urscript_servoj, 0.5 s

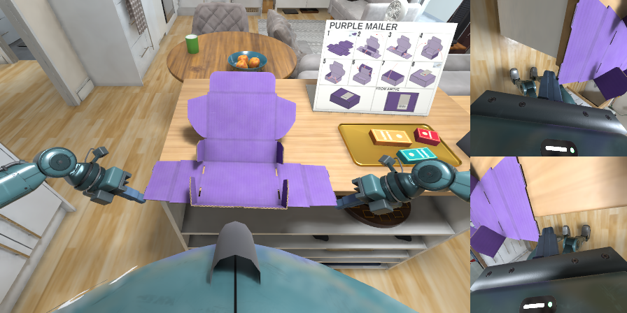R joints 43 75 -72 105 105 -44 15, 392 -278 851, 15 56 -82, -1 -83 -56, 0. L joints 26 64 -46 101 94 -60 16, 410 256 850, 8 -55 -83, -8 -83 55, 0. Torso joints 441. Base. Head 0 49. Camera 108 0 1367, 66 0 -75, 0 -100 0
servoj([0.7437, 1.3089, -1.2584, 1.8353, 1.8252, -0.7717, 0.2676]) # right
rq_move(255) # right
servoj([0.4565, 1.1128, -0.7998, 1.7667, 1.6348, -1.0513, 0.2766]) # left
rq_move(255) # left
set_torso([0.441])
set_base([0.000, 0.000, 0.0000])
set_head([0.0009, 0.8491])

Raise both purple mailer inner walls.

servoj([0.9222, 1.3457, -1.2358, 2.0137, 1.7837, -0.9048, 0.4971]) # right
servoj([0.5778, 1.1412, -0.7553, 1.9680, 1.6156, -1.1631, 0.5453]) # left
rq_move(254) # left
set_base([0.000, 0.000, -0.0001])
set_head([0.0031, 0.8487])
